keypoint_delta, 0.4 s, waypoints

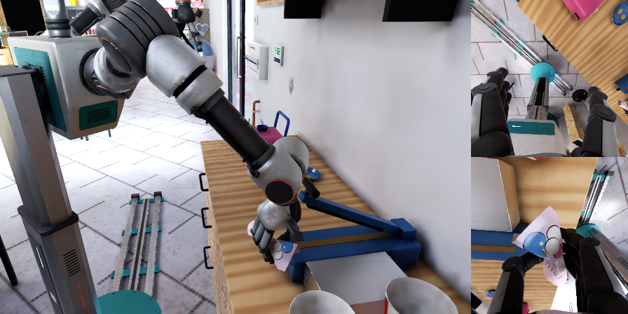R 87 483 565, -5 99 12, -94 0 -33, 4, tips 0 -7 143, 23 15 149, 0 15 145, -23 12 147. L -193 111 1288, 0 100 0, 76 0 -65, 126, tips 0 76 145, 23 -74 147, 0 -74 147, -23 -74 147. Base. Camera 1536, 0 41 91, 100 0 0

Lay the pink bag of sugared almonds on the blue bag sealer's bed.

R587514483499499498506499506t500508495i500498499m500489496r500498499 L500500500 B500500500
